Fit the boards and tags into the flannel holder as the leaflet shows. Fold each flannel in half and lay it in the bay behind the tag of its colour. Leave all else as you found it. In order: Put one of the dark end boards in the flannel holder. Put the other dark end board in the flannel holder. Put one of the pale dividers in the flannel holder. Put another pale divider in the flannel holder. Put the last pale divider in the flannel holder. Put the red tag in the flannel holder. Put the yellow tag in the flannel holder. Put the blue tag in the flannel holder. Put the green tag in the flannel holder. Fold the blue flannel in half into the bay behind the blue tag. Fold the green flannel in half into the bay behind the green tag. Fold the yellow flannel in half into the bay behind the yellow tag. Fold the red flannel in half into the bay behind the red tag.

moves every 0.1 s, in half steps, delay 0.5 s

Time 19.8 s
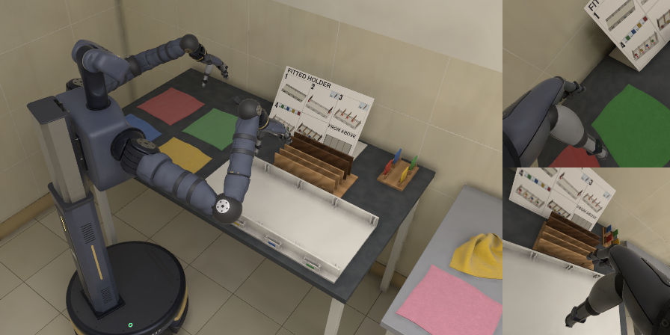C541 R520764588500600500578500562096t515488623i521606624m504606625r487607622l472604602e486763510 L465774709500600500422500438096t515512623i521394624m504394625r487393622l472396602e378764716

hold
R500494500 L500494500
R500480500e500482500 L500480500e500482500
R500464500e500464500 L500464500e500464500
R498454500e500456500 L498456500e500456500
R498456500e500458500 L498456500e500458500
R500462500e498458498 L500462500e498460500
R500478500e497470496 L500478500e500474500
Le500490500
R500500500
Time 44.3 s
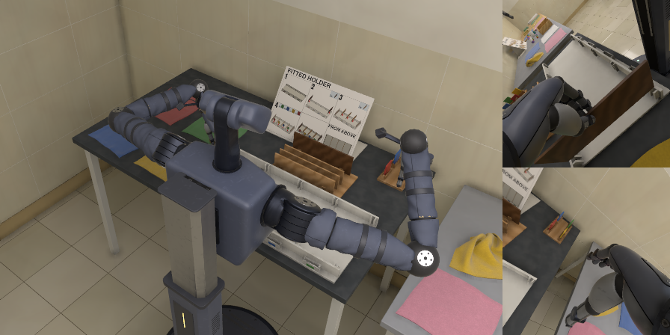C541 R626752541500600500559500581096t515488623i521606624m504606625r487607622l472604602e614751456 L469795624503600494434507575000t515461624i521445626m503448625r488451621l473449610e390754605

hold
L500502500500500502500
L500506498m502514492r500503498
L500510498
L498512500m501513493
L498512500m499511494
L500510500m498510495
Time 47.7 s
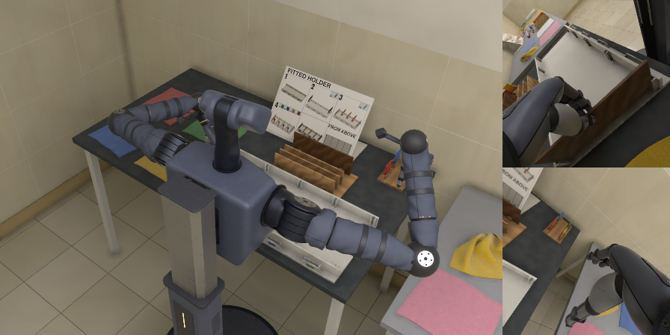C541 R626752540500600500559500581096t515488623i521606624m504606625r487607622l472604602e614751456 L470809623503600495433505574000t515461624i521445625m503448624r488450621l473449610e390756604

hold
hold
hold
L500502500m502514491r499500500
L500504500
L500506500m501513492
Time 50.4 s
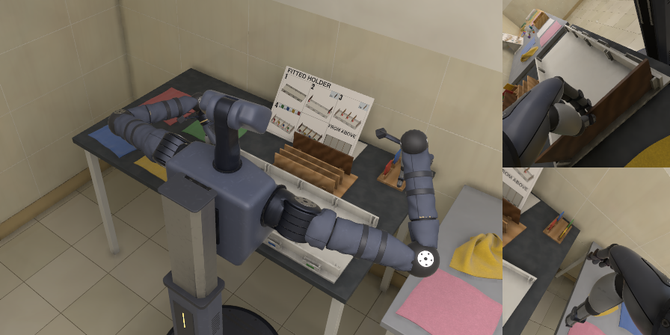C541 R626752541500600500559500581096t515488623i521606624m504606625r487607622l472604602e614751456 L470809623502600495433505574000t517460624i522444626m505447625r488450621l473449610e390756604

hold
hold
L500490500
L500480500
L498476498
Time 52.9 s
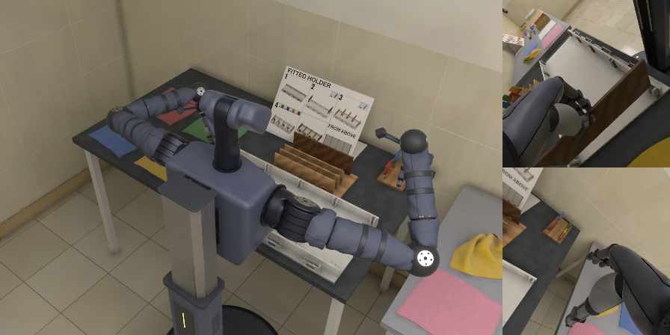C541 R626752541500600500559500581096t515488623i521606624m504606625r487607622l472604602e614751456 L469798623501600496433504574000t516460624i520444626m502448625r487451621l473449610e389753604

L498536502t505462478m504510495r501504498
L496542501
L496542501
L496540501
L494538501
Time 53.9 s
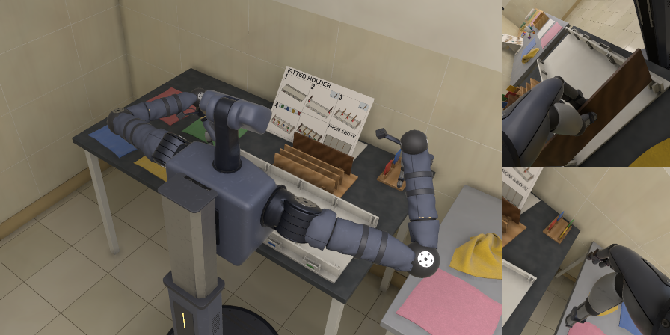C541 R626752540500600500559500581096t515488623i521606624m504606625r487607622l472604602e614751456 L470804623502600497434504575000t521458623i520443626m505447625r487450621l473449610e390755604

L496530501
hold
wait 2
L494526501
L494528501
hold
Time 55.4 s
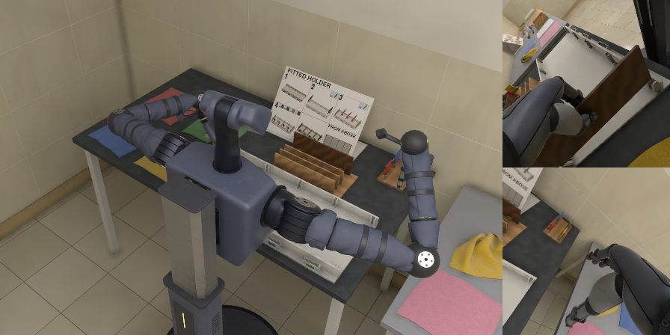C541 R626752540500600500559500581096t515488623i521606624m504606625r487607622l472604602e614751456 L470806623502600497434504575000t521458623i520443626m505447625r487450621l473449610e390755604

hold
hold
hold
L496528501
L496530501
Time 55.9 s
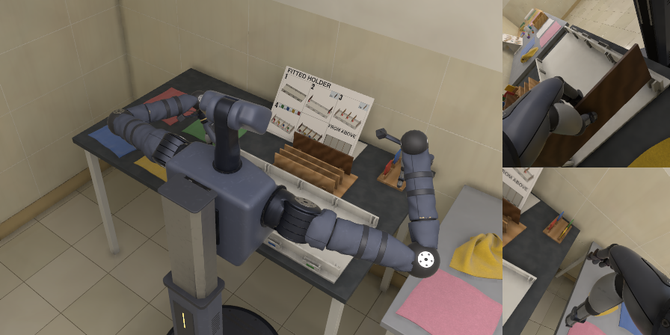C541 R626752540500600500559500581096t515488623i521606624m504606625r487607622l472604602e614751456 L470806623502600497434504575000t521458623i520443626m505447625r487450621l473449610e390756604

L494532501
L494534503
L494534503
L496532501
hold
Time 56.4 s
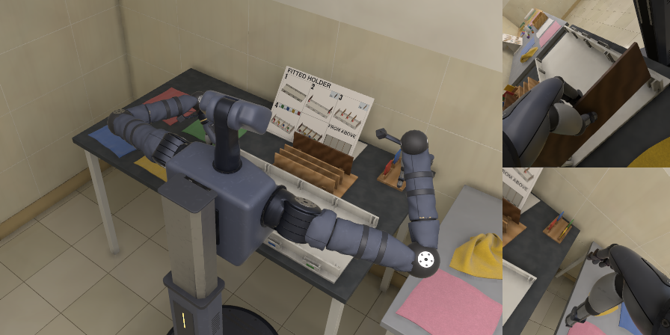C541 R626752540500600500559500581096t515488623i521606624m504606625r487607622l472604602e614751456 L470807623502600497434504575000t521457623i520443626m505447625r487450621l473449610e390756604

L496522501500500502500
hold
hold
L498514502
L498510502
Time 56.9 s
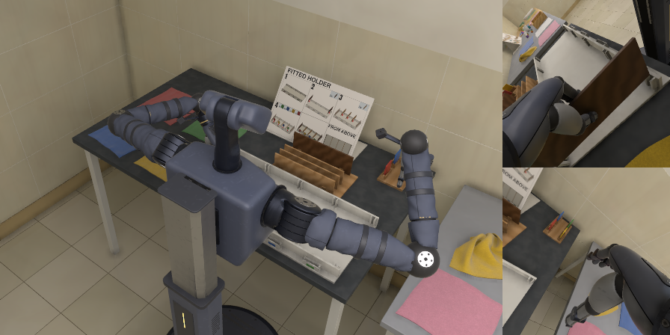C541 R626752540500600500559500581096t515488623i521606624m504606625r487607622l472604602e614751456 L470810623502600496434504575000t522457623i520443626m505447625r487450621l473449610e390756604

L498506502
L498502502
L498498500
L498496500
L500496500498500498500t498467479i499527487
L500498500499502496500
L500498502499502496500
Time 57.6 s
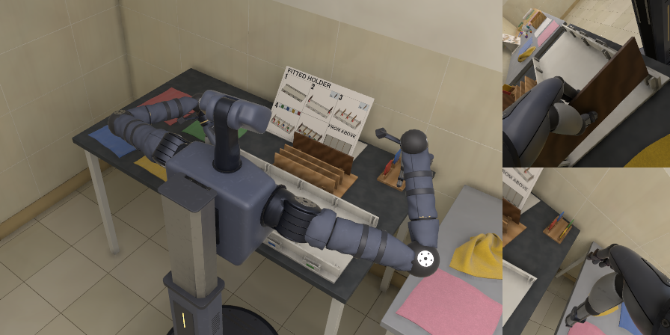C541 R626752541500600500559500581096t515488623i521606624m504606625r487607622l472604602e614751456 L469809623501600496434504575000t522457623i520443626m505447625r487451621l473449610e390756604

L498498502498502498500
L498500500498502498500
L500500500498502498500t496467480
L500498502498502498500
L500498502498502498500
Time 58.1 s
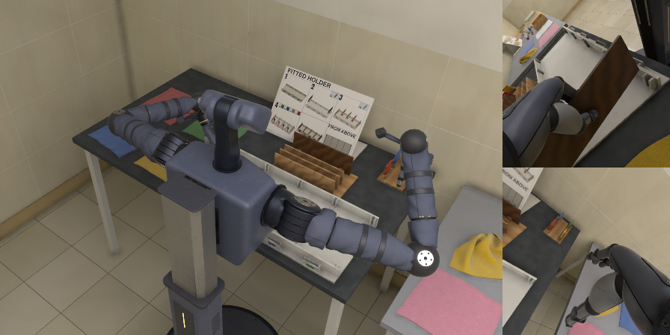C541 R626752541500600500559500581096t515488623i521606624m504606625r487607622l472604602e614751456 L469809623503600495435506576000t524456623i521442626m505448625r488454619l473449610e390756604

L500500500499502496500
L500500500
L498498500498502498500
L500498500498502498500
L500500500498502498500
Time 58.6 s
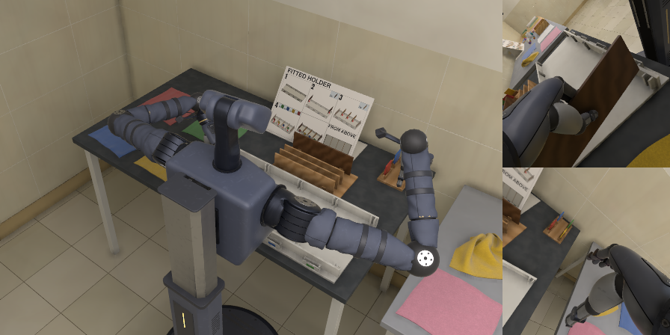C541 R626752541500600500559500581096t515488623i521606624m504606625r487607622l472604602e614751456 L469809623505600493436508577000t524456623i521442626m505448625r488454619l473449610e390756604

L500500500498502498500
hold
hold
hold
L500500500500502498500t495467480
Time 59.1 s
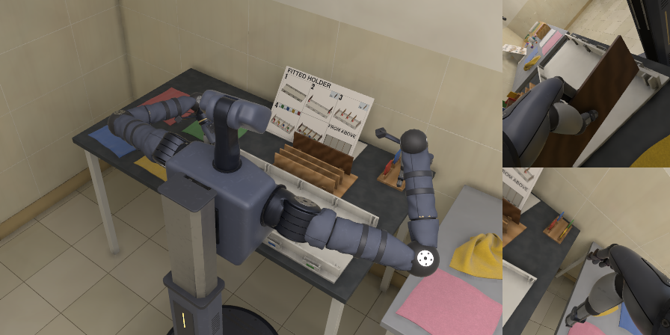C541 R626752541500600500559500581096t515488623i521606624m504606625r487607622l472604602e614751456 L469808623508599492438511578000t524456623i521442626m505448625r488454619l473449610e390757604

L500500500500506498500
L500498502498508498500
L500498502498508498500
L500500502500508498500
L500500500500510500500
L500498500498510500500
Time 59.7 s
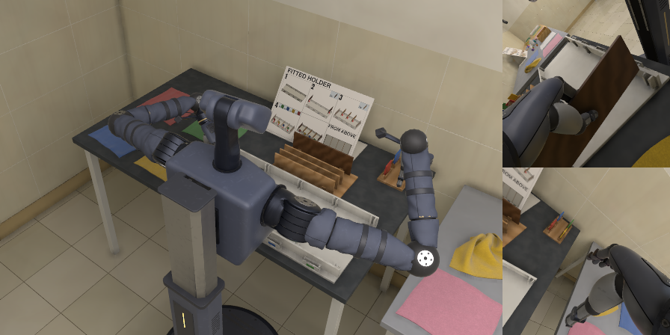C541 R626752541500600500559500581096t515488623i521606624m504606625r487607622l472604602e614751456 L469808623509599491440513579000t524456623i521442626m505448625r488454619l473449610e390757604

L500498500498508498500
L500500502500508498500
L500500502500508498500
L500500500498508498500t494467480m499509495
L500500500498506500500
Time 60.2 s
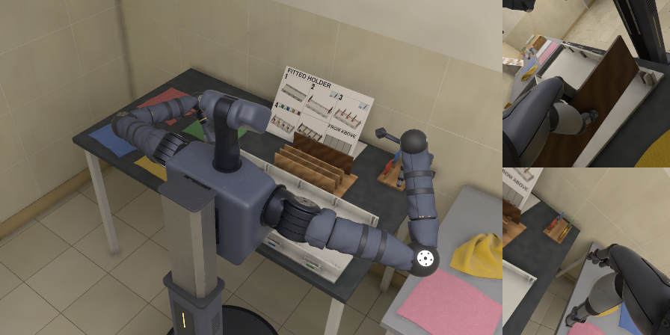C541 R626752541500600500559500581096t515488623i521606624m504606625r487607622l472604602e614751456 L469808624510599489447514584000t524456623i521442626m505448625r488454619l473449610e392759605

L502498500500504500500
hold
hold
hold
L500504500
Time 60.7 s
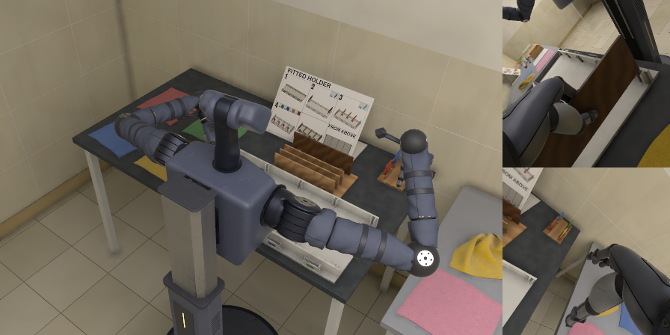C541 R626752541500600500559500581096t515488623i521606624m504606625r487607622l472604602e614751456 L469808624511599487454516587000t524456623i521442626m504449625r488454619l473449610e394761606

L500508500t493467480i498528486m502509495
L500508500
L500508500
L500508500
L500506500
hold
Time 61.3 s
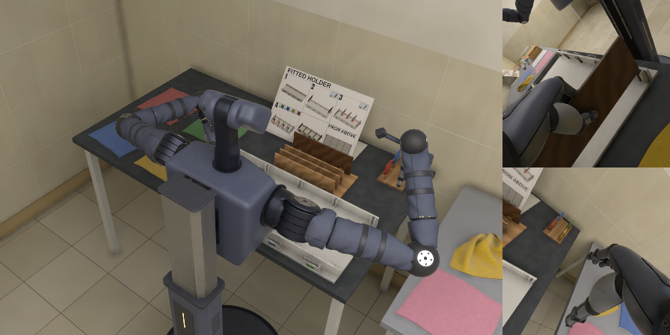C541 R626752541500600500559500581096t515488623i521606624m504606625r487607622l472604602e614751456 L469809624511599487455516588000t524456623i521442626m503449624r488454619l473449610e395762606

hold
L498500500
Lt492467481m501508496
hold
hold
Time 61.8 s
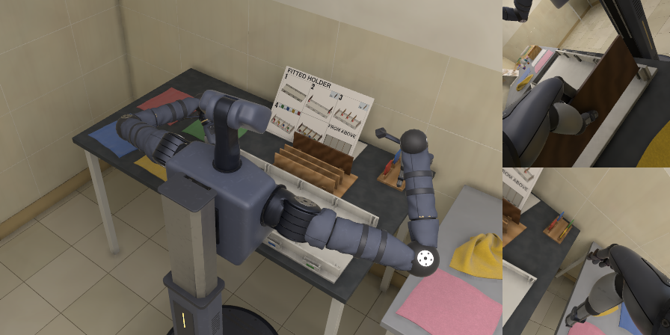C541 R626752541500600500559500581096t515488623i521606624m504606625r487607622l472604602e614751456 L470811624511599487455516588000t524456623i521442626m504449625r488454619l473449610e395763606

L500506500
L500512500e500496502
L500514500
L500512500
L500514500t491467480m500508496
L500514500
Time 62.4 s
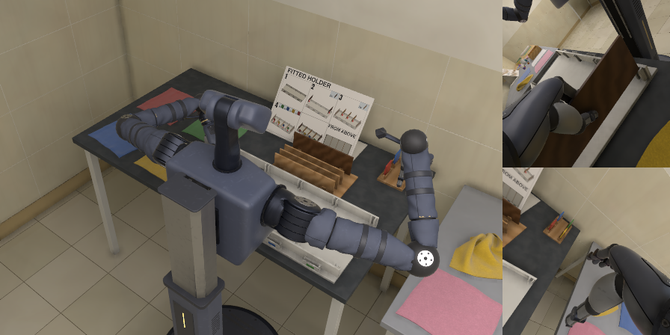C541 R626752541500600500559500581096t515488623i521606624m504606625r487607622l472604602e614751456 L469811624511599487455516588000t524456623i521442626m505449625r488454619l473449610e395763606

L500514500
L500512500
L500512500
L500512500
hold
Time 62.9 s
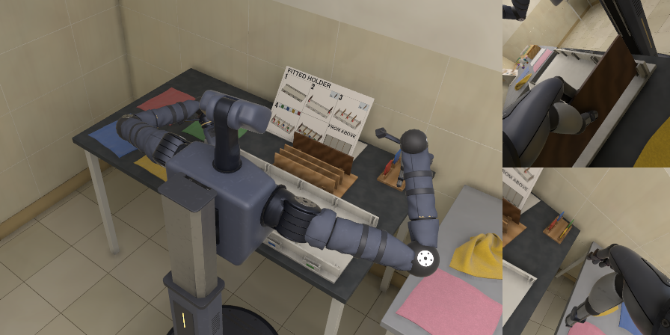C541 R626752541500600500559500581096t515488623i521606624m504606625r487607622l472604602e614751456 L470815624511599487455516588000t524456623i521442626m504449625r488454619l473449610e396763606

L498502500
hold
hold
hold
hold
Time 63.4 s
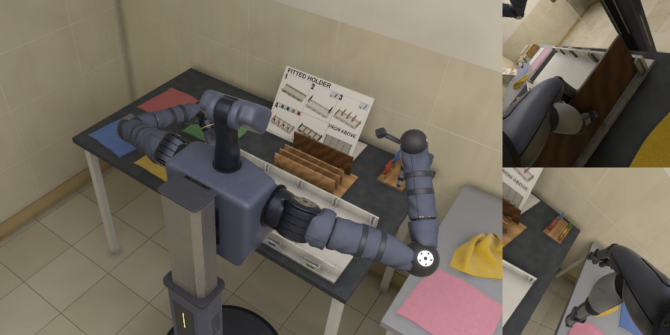C541 R626752541500600500559500581096t515488623i521606624m504606625r487607622l472604602e614751456 L470819624511599487455516588000t523456623i521442626m504449625r488454619l473449610e396764606

L500502500
L500504500t490467480
L500504500
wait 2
L500504500
L500506500
L500510500
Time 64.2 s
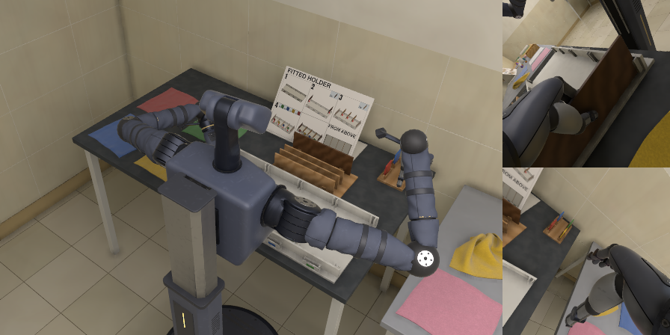C541 R626752541500600500559500581096t515488623i521606624m504606625r487607622l472604602e614751456 L470819624511599487455516588000t523456623i521442626m504449625r488454619l473449610e396765606

L500512500
L498514500
L498516500
Lt489467480i498529485
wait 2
L500512500
L500510500
L500506500
L500504500
L500500500
L500498500
L500498500
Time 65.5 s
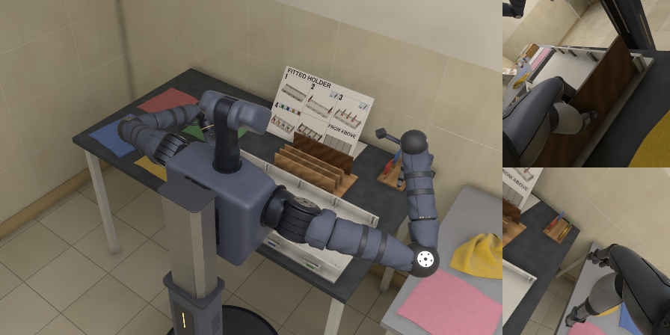C541 R626752540500600500559500581096t515488623i521606624m504606625r487607622l472604602e614751456 L469819624511599487455516588000t523456623i520442626m504449625r488454619l473449610e396765606

hold
hold
L500496500
hold
hold
L500498500
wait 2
L500502500t488467480
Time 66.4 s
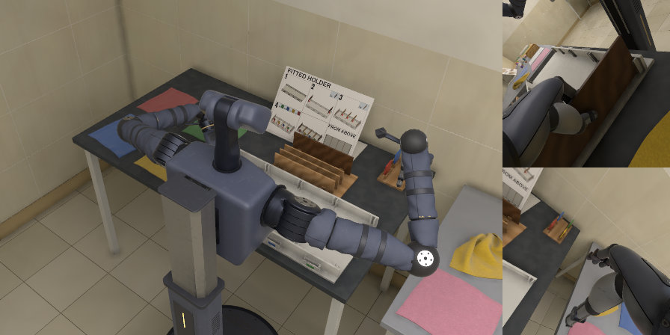C541 R626752541500600500559500581096t515488623i521606624m504606625r487607622l472604602e614751456 L469819624511599487455516588000t523456623i520442626m504449625r488454619l473449610e396765606

hold
L500504498
L500504498
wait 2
Lt494482492i499516494m500504498
L500502500t501500500i500501500m500501500
Lt500501500i500498500m500498500r500498500l500498500
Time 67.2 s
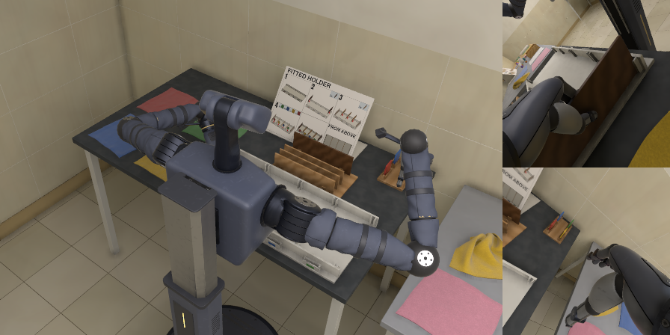C541 R626752541500600500559500581096t515488623i521606624m504606625r487607622l472604602e614751456 L470819624511599487455516588000t522456623i520442626m504449625r488454619l473449610e396765606

Lt499502500i501497500m500497500r500497500l500497500
Lt499503500i500497500m500496500r500495500l500495500
L498502500t497509500i500494499m500491500r500492500l500488500
Lt494517501i501489499m500487500r499481502l500483500
Lt494514501i501492499m500487500r499483502l500486500
Li501496500m500492500r500488502l500492500
Lt497503500r500495501l500496500
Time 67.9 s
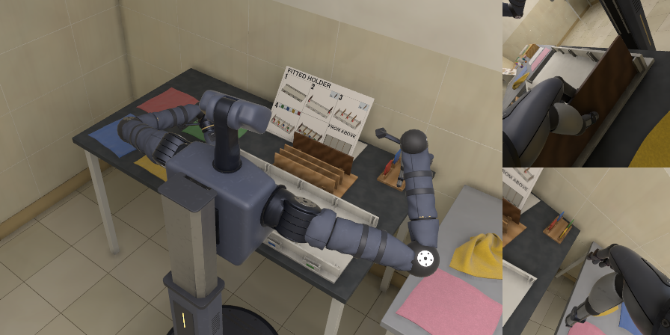C541 R626752541500600500559500581096t515488623i521606624m504606625r487607622l472604602e614751456 L470820624511599487455516588003t523459624i520438627m504445625r488451619l473446609e396765606

Li500501500
hold
L500498500r500499500
hold
L500494500
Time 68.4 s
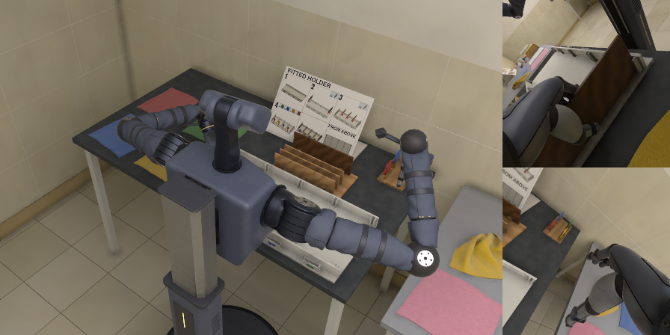C541 R626752541500600500559500581096t515488623i521606624m504606625r487607622l472604602e614751456 L469820624511599487455516588031t516475625i521429626m504430625r487431622l473429610e396765606

L500488500
L500478500
L500466500
L500456500
L500450500
L500450500
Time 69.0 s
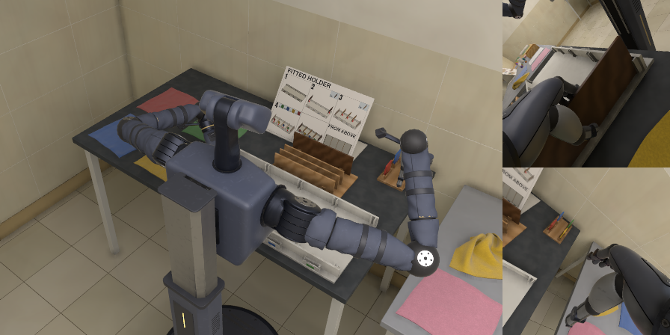C541 R626752541500600500559500581096t515488623i521606624m504606625r487607622l472604602e614751456 L469819624511599487455516588031t515476624i521430626m504430625r487429622l473427610e396764606

L500450500
L500456500
L500466500
L500478500
hold
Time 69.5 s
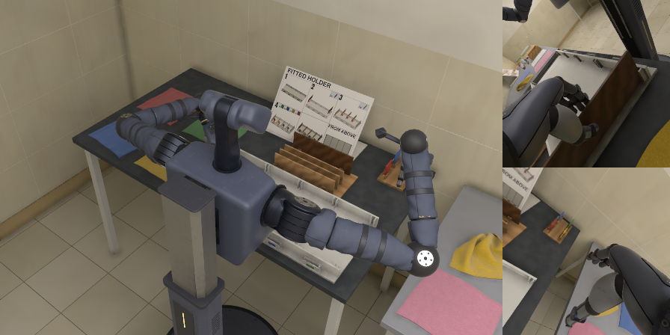C541 R626752541500600500559500581096t515488623i521606624m504606625r487607622l472604602e614751456 L469809624511599487455516588031t515476624i521430626m504430625r487429622l473427610e395761606

hold
hold
Lt500502500i500498500
Lt500509501i501490502m500494501r500505498l500501499
Lt499521502i502477502m501482502r501522485l503514495
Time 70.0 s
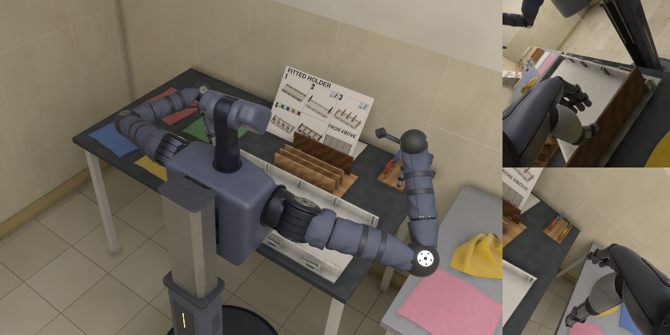C541 R626752541500600500559500581096t515488623i521606624m504606625r487607622l472604602e614751456 L469798624511599487455516588031t515476624i521430626m504430625r487429622l473427610e395759607

Lt500530500i502474500m502472501r502528467l506529481
Lt500526497i502477497m502472499r503523454l505530463
Li501487497m502482498r502508462l502517460
Lt500507498r501501483l501504475
Lr500500496l501500491
Lr500499497l501499495
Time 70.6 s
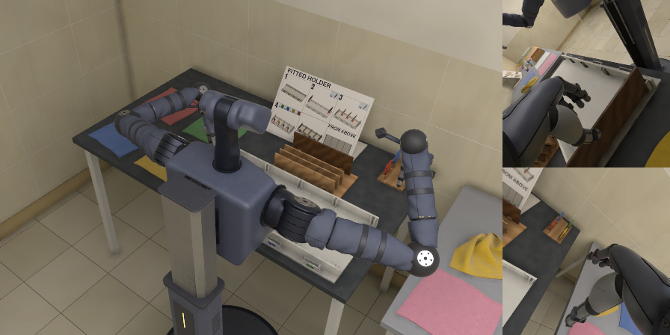C541 R626752541500600500559500581096t515488623i521606624m504606625r487607622l472604602e614751456 L469799624511599487455516588072t515497626i523407628m505412628r489452604l477444602e395759607

hold
L504498500500498500500t500489502i500509501m500506500
L512498501500492500500t500483502i500514501m500511500
L524498503500486502500i500513501m500511500
L535498506500480502500t500490500i500511500m500511500
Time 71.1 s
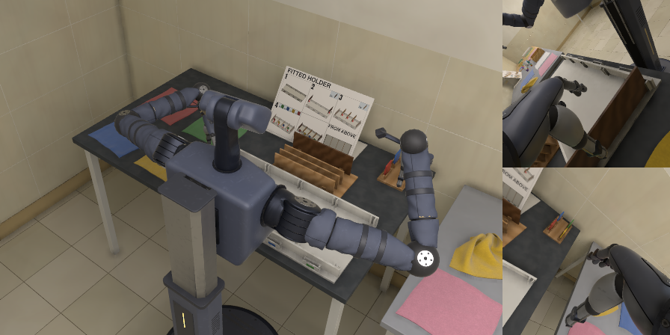C541 R626752541500600500559500581096t515488623i521606624m504606625r487607622l472604602e614751456 L469799624511599487455516588096t515512623i524395624m507394626r490460568l479462562e395759607

L547496508502474502500t500491500i500511500m500512500
L555496511501470504500t500490500i500510500m500512500
L559496511500468504500t500490500i500511500m500512500
L561496512500466502500t500491500i500512500m500512500e521504513
L561494510502466502500t500492500i500513500m500512500
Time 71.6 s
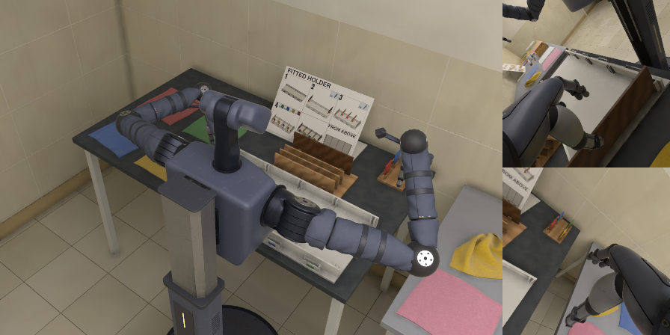C541 R626752541500600500559500581096t515488623i521606624m504606625r487607622l472604602e614751456 L474798625511599488446516583071t515495625i524411626m507407626r490459566l479461560e396760608

L559494509501466504500t500490500i500507500m500512500
L559496511501466504500t500491499i500505499m500506499
L561496512502468502500t500495499m500504499
L561496510502468502500t500494498i500505499m500503499
L561496510502466502500t500499500i500501500m500501500
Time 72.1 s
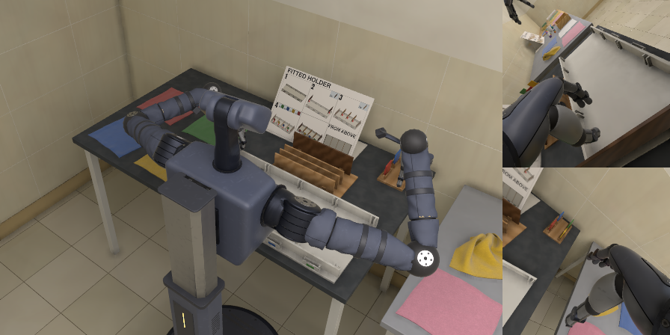C541 R626752541500600500559500581096t515488623i521606624m504606625r487607622l472604602e614751456 L489797628510599491425513565040t515482625i524428626m507425626r490459566l479461560e401762610

L561496510502466502500t501493498i499502499m500503499l500500499
L561494512500466504500t500502501i500499501m500500501l500501500
L561496512500466504500t500495499i500503500m500503500l500500499
L561496512502466502500t500503501i501499501m500499501l500500501
L559496509502466502500t500502501
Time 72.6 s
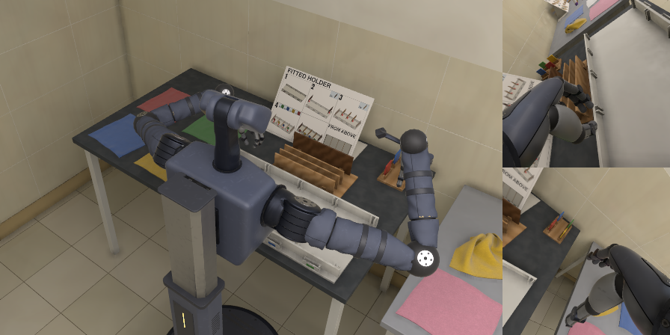C541 R626752541500600500559500581096t515488623i521606624m504606625r487607622l472604602e614751456 L506796631508600495408509538020t515471624i524437625m506435625r490459566l479461560e409765614

L559494511501466504500
L561496512501466504500i500499500
L563496510502466502500
L561496510501466504500
L559496511501468504500
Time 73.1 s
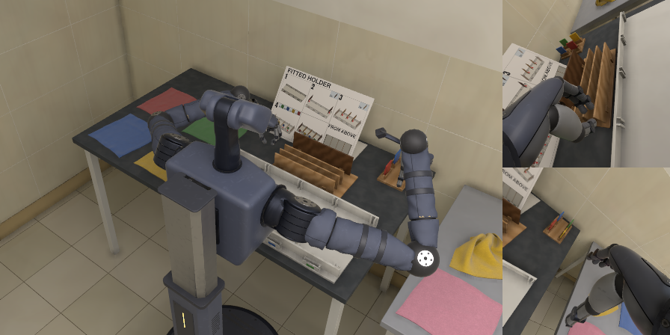C541 R626752541500600500559500581096t515488623i521606624m504606625r487607622l472604602e614751456 L523795634506600497400506506017t515469624i524437625m507437625r490459566l479461560e421767618

L561496512502468502500
L561496512502466502500
L559498511500466502500
L559500513500470502500
L559502515502470502500
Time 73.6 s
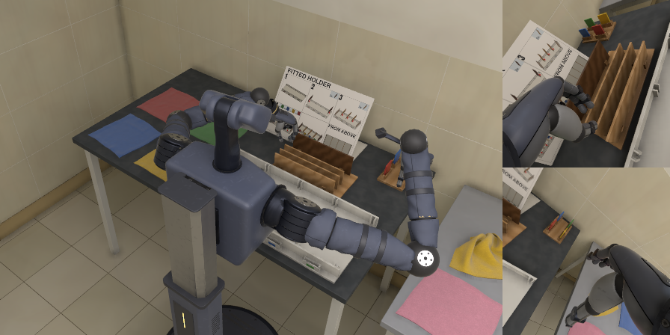C541 R626752541500600500559500581096t515488623i521606624m504606625r487607622l472604602e614751456 L542794637502600499404502471021t515471625i524436626m507436625r490459566l479461560e441767622

L560500518502470500500
L561502516500470498500
L559504515502470500500e569482482
L555506515502472500500
L549506514502476498500
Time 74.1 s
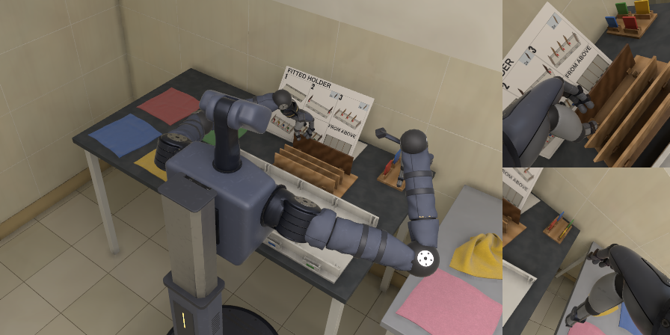C541 R626752541500600500559500581096t515488623i521606624m504606625r487607622l472604602e614751456 L557794641500600499416499445021t515471625i524436626m507436625r490459566l479461560e457767621

L537514511500482500500
L521522507500490500500
L510528503502494500500
L504530500
L502522500500500498500
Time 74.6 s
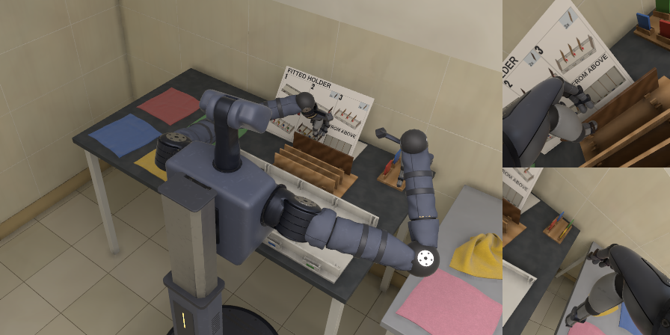C541 R626752541500600500559500581096t515488623i521606624m504606625r487607622l472604602e614750456 L573795645500600500435500424021t515471625i524435626m507436625r490459566l479461560e477763616

L500512500
hold
hold
hold
hold
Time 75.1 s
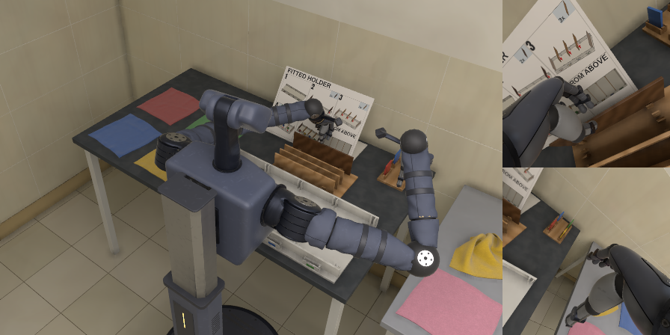C541 R626752541500600500559500581096t515488623i521606624m504606625r487607622l472604602e614750456 L578801646500600500441500419021t515471625i524435626m507436625r490459566l479461560e484763612

L498498500
L498498502
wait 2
L500510500
L500520500
L500526500
